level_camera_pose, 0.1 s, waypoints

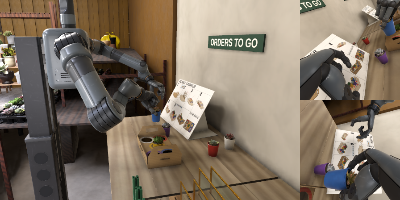R 30 365 1124, 63 78 -4, 21 -13 97, 30, tips 16 13 124, 26 75 125, 6 44 65, -13 41 57. L 52 375 1395, 19 95 -24, -72 30 62, 39, tips 17 -9 116, 27 -84 117, 6 -43 74, -13 -40 67. Base. Camera 540, 0 26 96, 100 1 0
R508591531563578496521487597030t500500500i500500500m500500500r500500500 L513594599519595476428530562039t500500500i500500500m500500500r500500500 B500500500

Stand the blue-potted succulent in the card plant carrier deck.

R513588515561577481543488589015t501512499i499488498m500501498 L513594599518596477428529563038
